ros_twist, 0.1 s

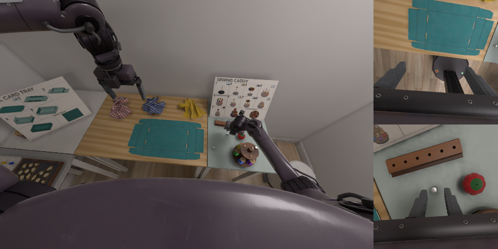R 545 -277 78, 32 -11 -94, -32 -95 0, 31. L 463 249 463, 0 0 -100, 0 -100 0, 110. Base. Camera 125 4 821, 52 3 -85, 5 -100 0

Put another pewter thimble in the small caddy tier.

right_twist: {linear: {x: 0.011, y: 0.010, z: -0.028}, angular: {x: 0.00, y: 0.00, z: 0.00}}
right_gripper: {position: 0.031}
left_twist: {linear: {x: 0.000, y: 0.000, z: 0.000}, angular: {x: 0.00, y: 0.00, z: 0.00}}
left_gripper: {position: 0.110}
cmd_vel: {linear: {x: 0.000, y: 0.000}, angular: {z: 0.00}}
